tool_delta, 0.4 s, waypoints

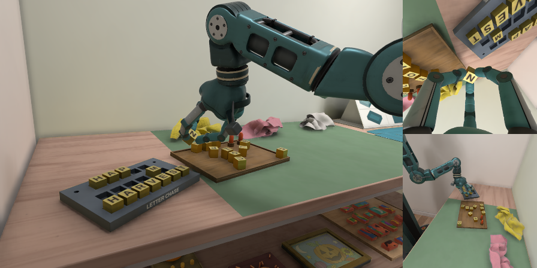R -8 150 549, -48 78 40, -82 -56 11, 21, tips 0 -16 152, 17 10 152, -17 10 152. Camera 248, 1 26 96, 100 -6 0

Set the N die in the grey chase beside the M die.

R514511506507508465485t500502499i487497495m513497494
